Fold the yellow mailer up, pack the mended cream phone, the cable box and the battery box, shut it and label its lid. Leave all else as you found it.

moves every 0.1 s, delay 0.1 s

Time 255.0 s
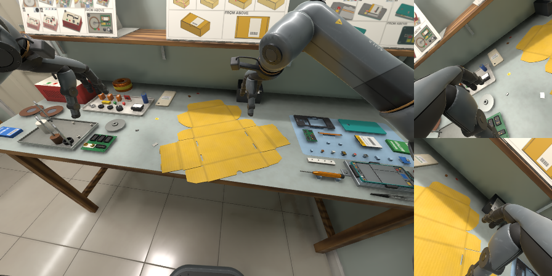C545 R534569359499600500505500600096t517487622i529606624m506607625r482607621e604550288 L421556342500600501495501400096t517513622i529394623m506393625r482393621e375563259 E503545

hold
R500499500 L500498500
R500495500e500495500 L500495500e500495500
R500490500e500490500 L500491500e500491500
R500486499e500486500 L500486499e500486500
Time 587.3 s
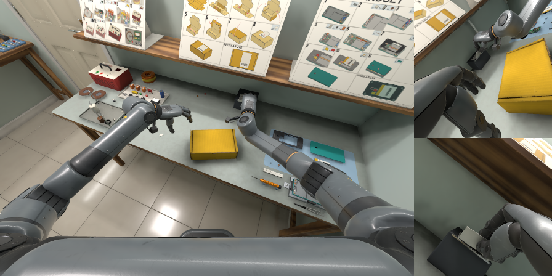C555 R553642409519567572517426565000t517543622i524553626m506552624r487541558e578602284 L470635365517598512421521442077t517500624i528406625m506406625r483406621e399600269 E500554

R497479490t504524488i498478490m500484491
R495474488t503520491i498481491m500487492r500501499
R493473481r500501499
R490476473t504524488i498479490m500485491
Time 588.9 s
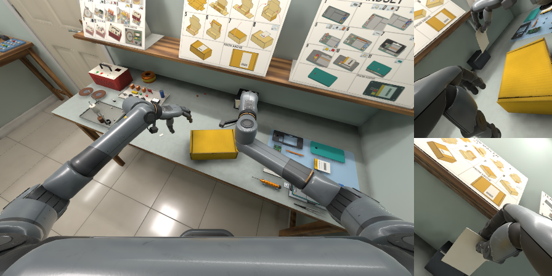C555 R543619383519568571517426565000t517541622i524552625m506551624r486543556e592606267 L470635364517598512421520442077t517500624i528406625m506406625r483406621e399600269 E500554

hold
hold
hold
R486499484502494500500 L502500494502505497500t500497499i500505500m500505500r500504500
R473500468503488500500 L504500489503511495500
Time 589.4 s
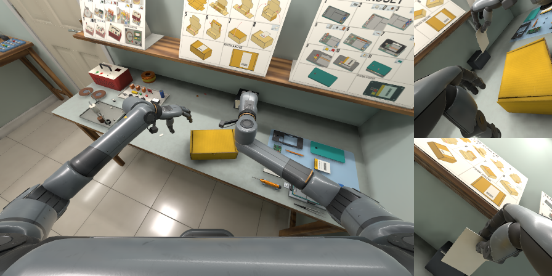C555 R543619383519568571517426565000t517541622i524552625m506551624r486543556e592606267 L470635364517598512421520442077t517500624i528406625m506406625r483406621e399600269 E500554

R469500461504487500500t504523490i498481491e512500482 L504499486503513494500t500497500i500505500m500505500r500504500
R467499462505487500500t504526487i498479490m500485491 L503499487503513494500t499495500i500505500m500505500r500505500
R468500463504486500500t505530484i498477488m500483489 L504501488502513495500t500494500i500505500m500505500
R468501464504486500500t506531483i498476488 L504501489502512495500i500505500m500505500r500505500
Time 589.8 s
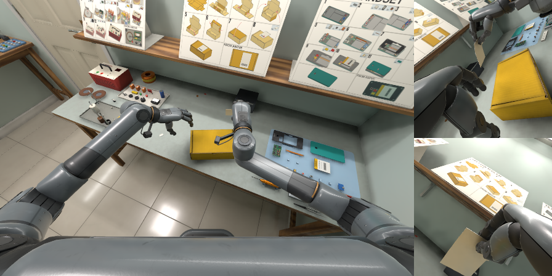C555 R529618368505563578505422563000t517541622i524552625m506551624r486543556e596607260 L472635359527595513414530459067t517496624i527412625m506412625r484411621e397600267 E500554

R468500464504486500500 L503500493501507497500t500496500i500505500m500505500r500505500
R470500465504487500500e507497493 L501500497500503499500t500495500i500505500m500505500r500505500
R482500478503492500500 Lt500495500i500505500m500505500r500505500
R494500494501497500500 Lt500496500i500505500m500505500r500505500
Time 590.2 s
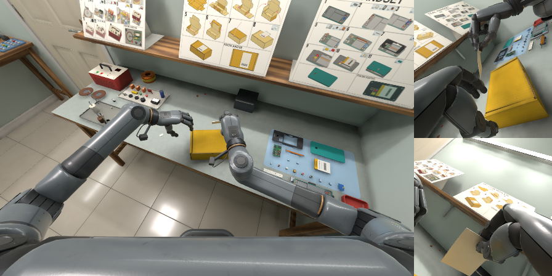C555 R515618352490558581493419558000t517542622i524551625m506551624r486543556e599607254 L473635356532594511411534470055t517490623i527419625m506418625r484417621e397600266 E500554

Rt505528485i498477488 Lt500496500i500505500m500505500r500505500
Rt504522490i498481491m500487492 Lt500496500i500505500m500505500r500505500
Rt504520491i499482491 Lt500496500i500505500m500505500r500505500
Lt500496500i500505500m500505500r500505500
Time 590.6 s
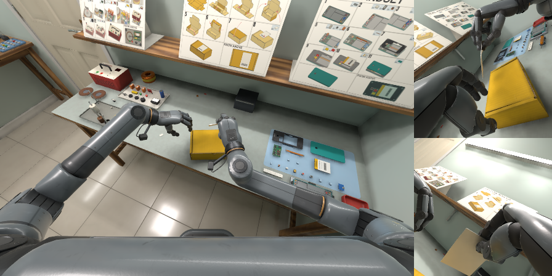C555 R513618351488557581491418557000t517541622i524551625m506551624r486543556e600606254 L473635356533594511411534470044t517485623i526425625m506424625r485423621e397600266 E500554

Lt500496500i500505500m500505500r500505500
Lt500496500i500505500m500505500r500505500
Lt500496500i500505500m500505500r500505500
Lt500496500i500505500m500505500r500505500
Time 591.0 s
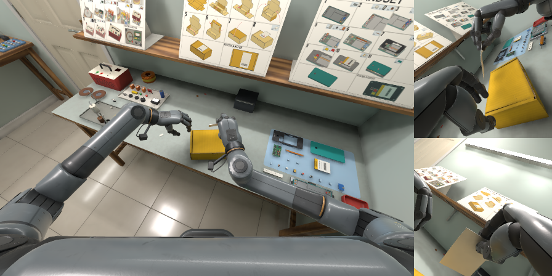C555 R513618351487557581491418557000t517541622i524551625m506551624r486543556e600606254 L473635356533594511411534470033t517480623i526431625m506430625r485429621e397600266 E500554

R500500499 Lt500496500i500505500m500505500r500505500
Lt500496500i500505500m500505500r500505500
Lt500495500i500505500m500505500r500506500
Lt499495500i500505500m500505500r500506500
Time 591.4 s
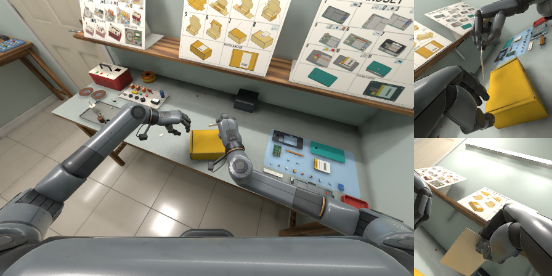C555 R513618350487557581491418557000t517541622i524551625m506551624r486543556e600606254 L473635356533594511411534470023t517476624i525437625m506436625r486435621e397600266 E500554

Lt499495500i499505500m500505500r501506500
Lt500495500i499505500m500505500r501506500
Lt500495500i499506500m500505500r501506500
Lt500495500i499506500m500505500r501506500
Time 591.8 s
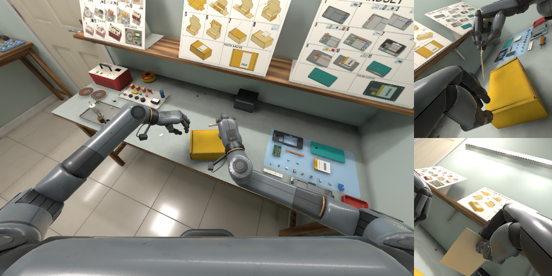C555 R513618350487557581491418557000t517541622i524551625m506551624r486543556e600606254 L473635356533594511411534470011t517470624i524443625m506443625r486442621e397600266 E500554

Lt500495500m500505500
R500501500 Lt500495500
R500509501500503501500 Lt500495500
R499518501500506503500 Lt500495500
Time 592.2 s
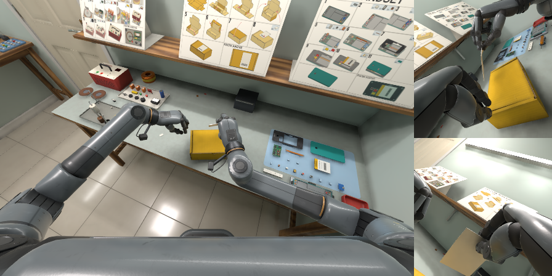C555 R513618351488557581491418557000t517541622i524551625m506551624r486543556e600606254 L473635356533594511411534470000t517464624i524448625m506448625r487448621e397600266 E500554

R499522501500507503500 Lt500495500
R499521501500506502500 Lt501491497i500506498m500503499
R500519498500504502500 Lt503479491i499513494m500506497
R501517495
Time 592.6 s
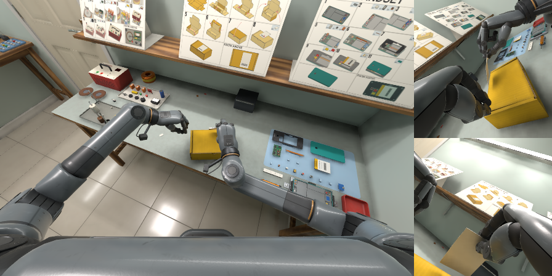C555 R513627351493557582499418557000t517541622i524551625m506551624r486543556e594611253 L473635356533594511411534470000t517460624i524448625m506449625r487448621e397600266 E500554

R500515494 Lt503483493i499511495
R500514494 L503500500t502491497i499507498m500502499
R501514494 L516501502t501500500i500501500m500499500
R501515494 L531503504500499500500t500501499
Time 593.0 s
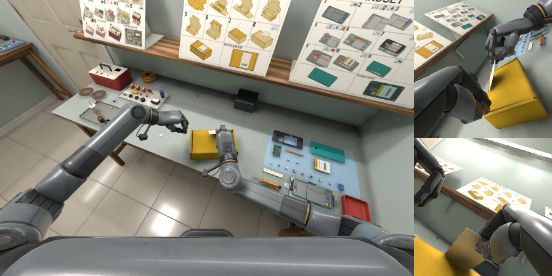C555 R513634349493557582501418557000t517541622i524551625m506551624r486543556e593612251 L474635356533594511411534470000t516457623i524449625m506450624r487448621e398600266 E500554

R501515494 L543505505t500500499i500501499
R501513494e500500500 L549505505
R500512494 L547505505
R500510495 L542506504501499500500m500501500
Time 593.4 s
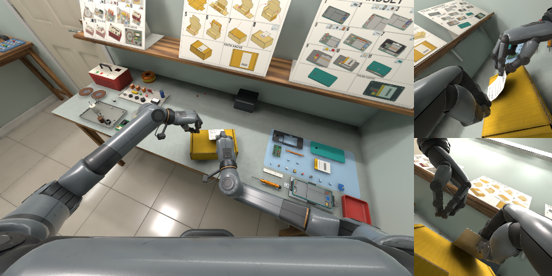C555 R513640346493557582501418557000t517541622i524551625m506551624r486543556e592613250 L491637358533594511411534469000t516461623i524451624m506449624r487448621e406603273 E500554

R500506496t503520491i498481491 L534509502
L526510501
R500500500 L519511500i500498500
L515512500i500498500
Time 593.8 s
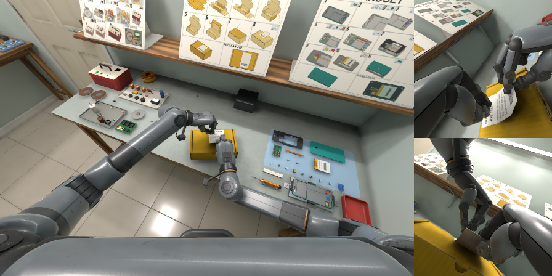C555 R513643345493557582501418557000t517541622i524551625m506551624r486543556e592613249 L506641359532594511412534468000t515462623i524451624m506450624r487448621e416606277 E500554

L509512500i500498500
L503511499i500498500
L500507499t501497499i500498500
Li500498500
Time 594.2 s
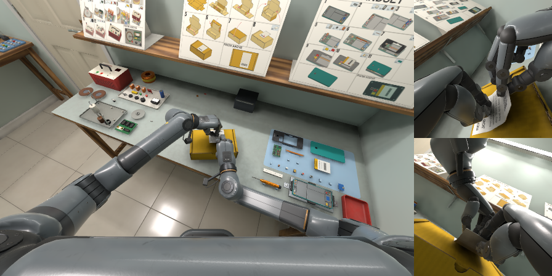C555 R513643345493557582501418557000t517541622i524551625m506551624r486543556e592613249 L511646359532594512412534468000t515461623i524451624m506450624r487448621e419607278 E500554

L499502500t502484494i500506497m500504498
Lt505471485i499514492m500508495
Lt506467481i499516490m500510494
Lt505476487i499511493m500507496
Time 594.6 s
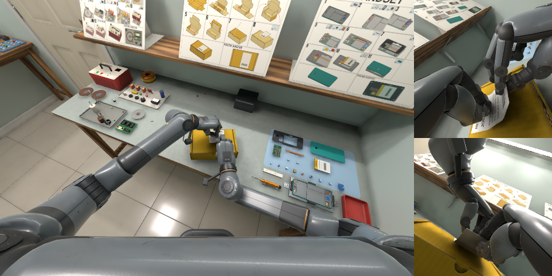C555 R513643345493557582501418557000t517541622i524551625m506551624r486543556e592613250 L511647359532594512412535468000t515459622i524452624m506451624r487448621e420607278 E500554

R500500500 Lt503485493i499507496m500505498
R500501501 Lt502494497i500503499m500503499
Lt501502500i500499501m500501500
R500500500 Lt500505501i500498501m500499500
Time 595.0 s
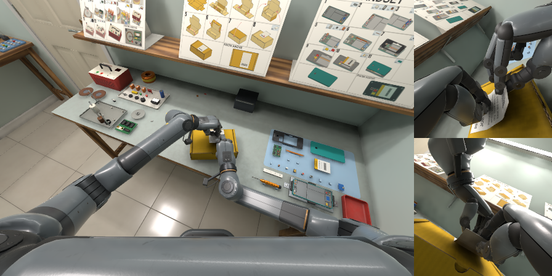C555 R513643345493557582501418557000t517541622i524551625m506551624r486543556e592613250 L511647359533594512412535468000t515456620i524449624m506449625r487448621e420607278 E500554

hold
hold
L500501499t500495498i500503498m500502499
L500503500t502481491i499513494m500507497
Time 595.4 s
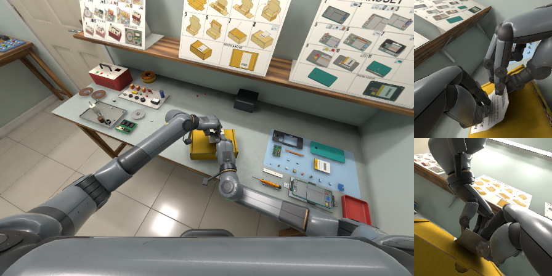C555 R513643345493557582501418557000t517541622i524551625m506551624r486543556e592613250 L511647359533594512412535468000t515460621i524447625m506448625r487448621e419607278 E500554

L500504500t504469482i498520489m500511494
L500503500t505471484
Rt503522491i498480491m500487492 Lt506473485
Rt504525488i498478489m500485490 L499504499t507472484i498519490m500512493
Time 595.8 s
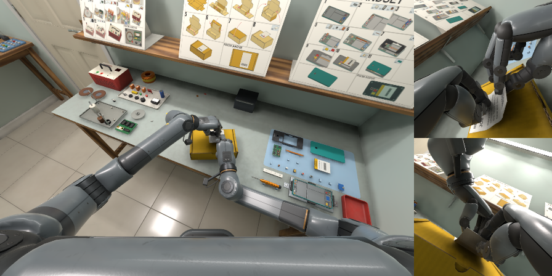C555 R513643345493557582501418557000t517541622i524551625m506551624r486543556e592613250 L511647359533594512412535468000t514454619i524450623m506449625r487448621e420607278 E500554

Rt504529485i498476487m500484489 L499505499t507472484
Rt505531484i498476487m500483489 Lt507472484i498520490
hold
Lt506475486i499518491m500511494
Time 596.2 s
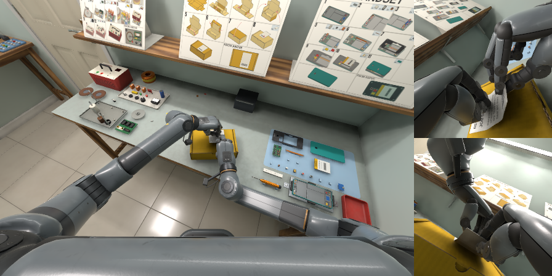C555 R513643345493557582501418557000t516541622i524550625m506550624r486543556e592613250 L511647360533594512412535468000t514453619i524450623m506448625r487448621e420607278 E500554

Lt505481490i499514493m500509495
Lt504488494i499509496m500507497
Lt502496498i500504499m500504499
Rt502517494i499487495m500491495 Lt501503501i500500501m500502500
Rt501500500i500499500m500499500 L500506500t501506501i500498501m500501500
Rt500499500i500501500m500501500 Lm500500499
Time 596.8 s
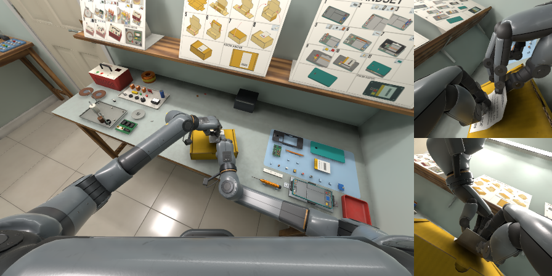C555 R513643345493557582501418557000t516541622i524551625m506550624r486543556e592613250 L511647360533594512412535468000t514455620i524450625m506448626r487448621e420607278 E500554

Rt500498500i500502500m500502500 Lt500503500m500499500
Rt500498499i500502499m500502499 Lt502489496i499507497m500504498
Ri501506501m500503500 Lt505475488i499515492m500509496
Rt500492500i501515500m500510500r500499504 Lt507468483i498519489m500512494
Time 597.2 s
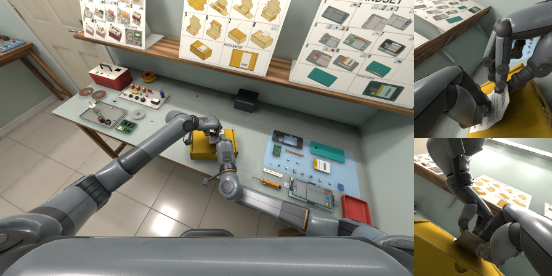C555 R513643345493557582501418557000t516537623i524551625m506552624r486543556e592613250 L511648360533594512412535469000t514457620i524451624m506448625r487448621e420607278 E500554

Rt500490501i502518499m500510501r500497506
Rt500489501i501511499r500497507 Lt507471484i498519489
Rt500492500i500504499m500504500r500499506
Rt501495500i500499500m500502500r500500505 Lt508472484m500513493
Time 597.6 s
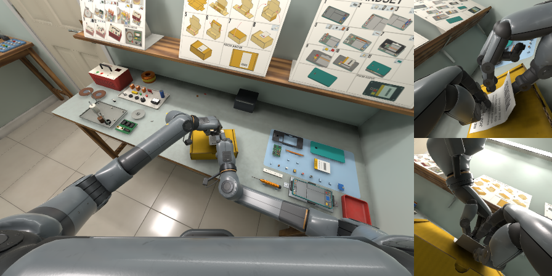C555 R513643345493557582501418557020t516527623i525565624m506562625r487540562e592613250 L511648360533594512412535469000t513452619i524452623m506447625r487448621e420607278 E500554

hold
Rt501500500i500499500 Li498519489
Rt501501501 Lt507478488i499515492m500511494
R500500497t501502501 Lt505485492i499511495m500509496
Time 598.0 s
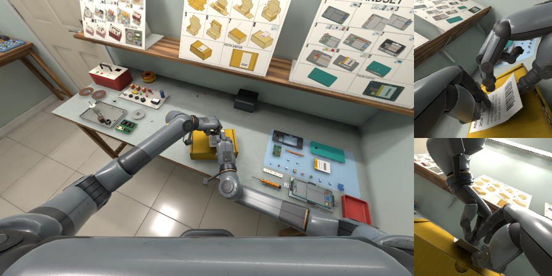C555 R513643345493557582501418557026t517522623i525564624m506564624r487540566e592613250 L511648360533594512412535469000t513451619i524452623m506447625r487448621e420607278 E500554

R500499491t501503500 Lt504492496i499506498m500506498
R500498486499500499500t500504500 Lt502500499i500502500m500504499
R500498483 Lt501507502i500499501m500501501
R500499481t499502500 Lt501506501
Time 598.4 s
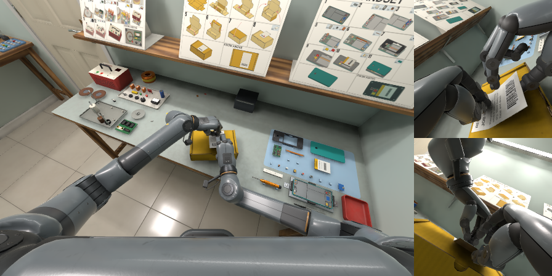C555 R514643342494557582501418557022t518525624i525564625m506564624r487540566e593613248 L511648359533594512412535469000t514453620i524449625m506447625r487448621e420607277 E500554

R500499481 Lm500500501
R503498483499499500500 Lt501497499i500504498m500502499
R508496486497497499500t500501499 L499505501t503483493i499513494m500507497
R517495493493494497500 Lt506470484i498520489m500512494
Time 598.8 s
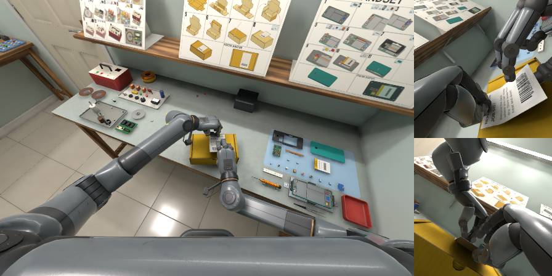C555 R514642335494558581500418558020t517527624i525564625m506564624r487540566e595612244 L511647359533594512412535469000t514456620i524449625m506447625r487448621e420607278 E500554

R526493503490490495500 Lt507470483i498520489m500512493
R532495513489487495500t500501500e540460508 L499505500m500513493
R536499524488486497500e537455514
R530501523490490498500t500501500e525464512 Lt508473484
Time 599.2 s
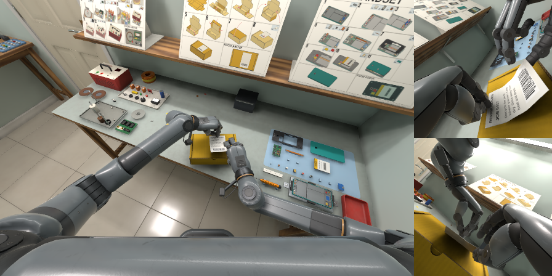C555 R524640335487568572486427567019t517528623i525564625m506564624r487540566e609600244 L511648360533594512412535469000t513452619i524452623m506446625r487448621e420608278 E500554

R515500511 Lt509472484i498519489m500514492
R504500503499499500500 L499505500t507478488i499515492m500511494
Lt506485492i499510495m500509496
R500500501 Lt504493497i500506498m500507498
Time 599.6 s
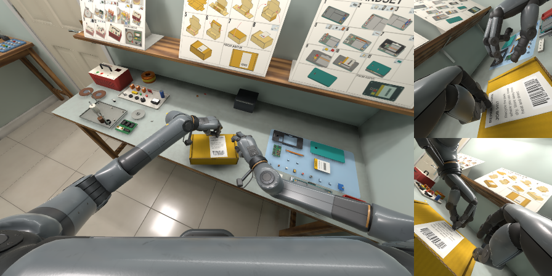C555 R532641340481575564479434572018t517529623i525564625m506564624r487540566e616590246 L511648359533594512412535469000t513451619i524452623m506446625r487448621e420608278 E500554

R500503502t500504500i500495500m500495500 Lt503500500i500502500m500504499
R500508503 L500506501t502507502i500499501m500501500
R501512504501500500500t500504500i500495500m500495500 Li500499500m500501500
R501513505t500504500i500495500m500495500 L499505500
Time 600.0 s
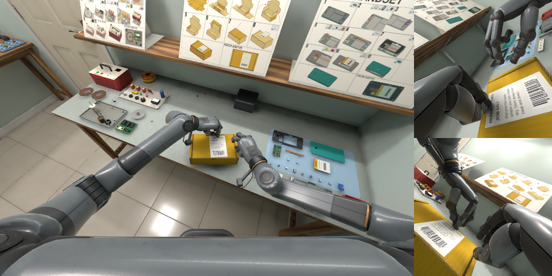C555 R532642341481575564479433571013t517532623i525561625m506561625r487540566e615591247 L511648360533594512412535469000t514454620i524449625m506447625r487448621e420608278 E500554

R501510504i500495500m500495500 Lt501505501m500500501
R500505502t500504500i500495500m500495500 L499506500
Rt500504500i499495500m500495500 Li500498501
Rt500504500 Lt500504501
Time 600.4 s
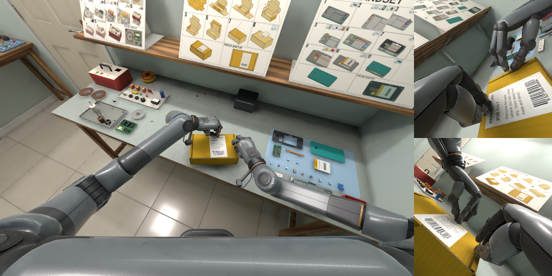C555 R532646342481574564479433571003t517536623i524555625m506555625r487540566e614593247 L511648359533594512412535469000t514457620i524450625m506448625r487448621e420608278 E500554

Rt500504500 Li500497501
Rt500504500
Rt500504499i500496499m500497499
R501501502t502516494i499490496m500492496r500500498 Lt502490495i499507497m500504498
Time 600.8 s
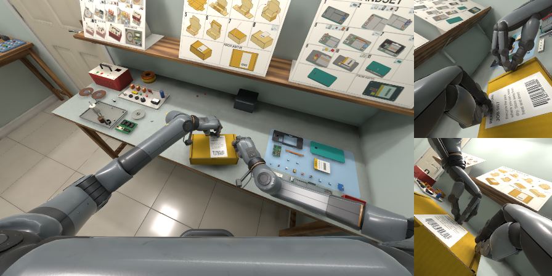C555 R532646342481574564479433571000t517540624i524553625m506551625r487540566e614593247 L511648360533594512412535469000t514457620i524448626m506447625r487448621e420608278 E500554

Rt502521491i499488495m500490495r500500497 Lt504477488i499516492m500508496
R500500501t501512495i499493497m500495497 Lt504473484i499518490m500510494
Rt501503499i500497499m500500499r500500497 Lt503482490i499512494m500507496
Rt500500499i500498499m500501500r500500497 Lt502491495i500506498m500505498
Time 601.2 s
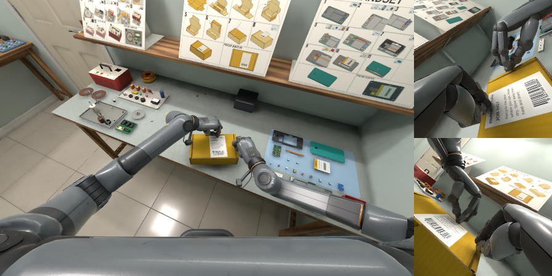C555 R532646342481574564479433571000t517542623i524552625m506548623r487540564e614593247 L511648359533594512412535469000t513453618i524452623m506447625r487448621e420608278 E500554

R500501501i500498499 Lt502499499i500500501m500503500
R500503501t500501499i500498499r500501498 Lt500506501i500497501m500501501
R500506501 Lt500508502i500496501m500500501
R500507501r500501500
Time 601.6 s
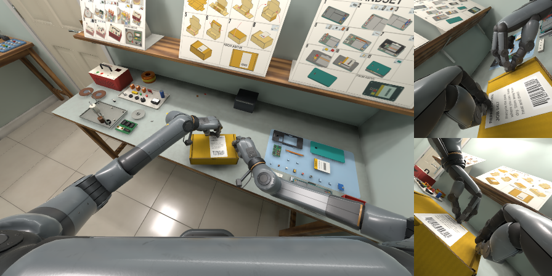C555 R532647342481574564479433571000t517540623i524552625m506549623r487541561e614593247 L511648360533594512412535469000t513456618i524449625m506447625r487448621e420608278 E500554

R500508501
R500508500t502514495i499491497m500493497r500500501 Lt502489496i499508497m500504498
R501507501t504526487i499483492m500486492r500500499 Lt504475489i499518492m500509496
Rt505532481i498479489m500483489r500501498 Lt506468484i498522489m500513494
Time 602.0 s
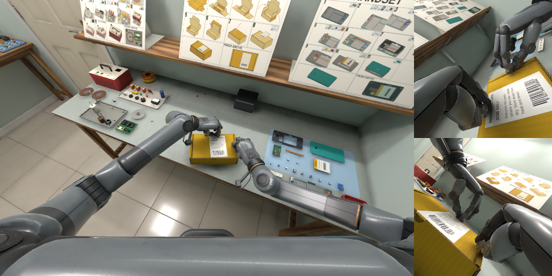C555 R532649342481574565479432571000t517545621i524553625m506550624r487541561e613594248 L511648360533594513412535469000t514456618i524449624m506447625r487448621e420608278 E500554

Rt505529483i498478490m500483490 Lt505478489i499515492m500510495
R501505501t505525487i498482492m500486492r500501498 L499506501t504486494i499509496m500508497
Rt504520490i499484493m500488494 Lt503494497i500501500m500506498
R501506501t504516493i499486494m500491495 L501506501499501502500t502502500i500497502m500504499
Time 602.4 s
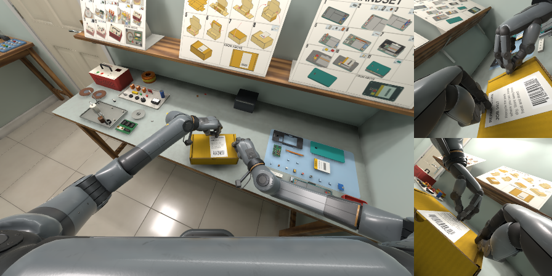C555 R532649343481574565479432570000t516546621i524552625m506549623r487542558e613594248 L511648360533594513412535469000t512452618i523454623m506446625r487448621e420608278 E500554

R501507501t503512496i499488496m500493497r500499501 L506505499497504507500t501508502i500494502m500501500
R501508501t502507498i499491497m500495498r500499502 L511504498494507512500m500501501
R501509501t501502500i499493498m500497500r500499503 L508504497494507513500t501506502
Rt501500500i499494498m500498499r500499503 L501505498496506510500
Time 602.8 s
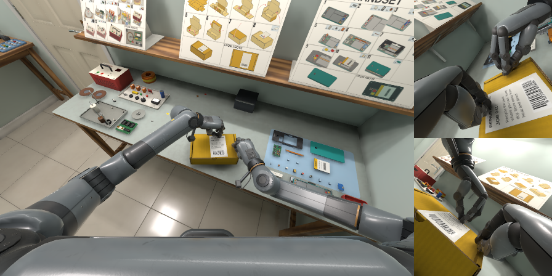C555 R532649343481573565479432570000t516546621i524553626m506549624r487542559e613595248 L513648359523597507406524474000t514457619i524448625m506448625r487448621e422605283 E500554

L492505498
Rr500500502 L483505498498501502500t500495498i500505499m500501500
L481505497t503480491i499514494m500508496
L484505494t506468483i498521489m500516492
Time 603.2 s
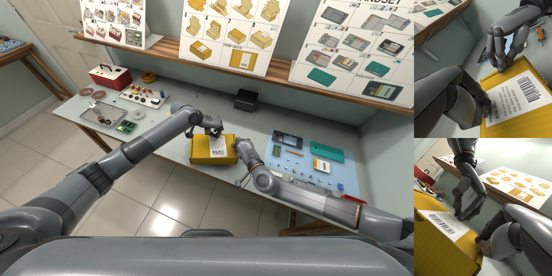C555 R532649343481573565479432570000t516546621i524553626m506550624r487541562e613595248 L509647358517599505404517477000t514458619i524449625m506443627r487448621e421602286 E500554

L491503487t505473486
L496502482t505483492i499511495m500511495
L501503479t504492496i500501500m500509495
L503503478t503499500i500496503m500507497
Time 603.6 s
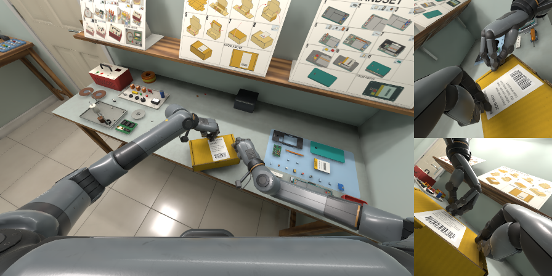C555 R532649342481573565479432570000t516546621i524553626m506551624r487541563e613594247 L505647352516599505404516477000t512450617i523458621m506445627r487448621e417603281 E500554

L505503479t502506502i501493504m500504499
Rr500499501 L507503481t501508502i501492503m500502500
L513504488
L520505495i501492503m500499501
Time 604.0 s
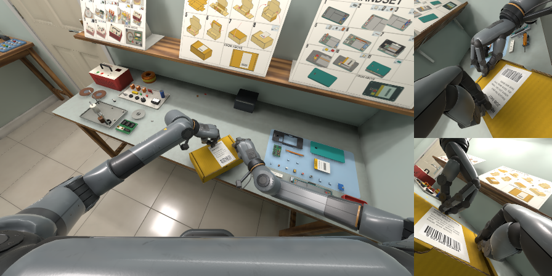C555 R533649343481573565479432570000t516546621i524553626m506551624r487541563e613594248 L506647345515599505404516477000t512455618i523456622m506448625r487448621e414605277 E500554

Ri500495498m500497499 L523505499t501505501m500499500
Ri499493498m500496499 L520506501t501504501m500498501
L512506501i500501500
R499509501
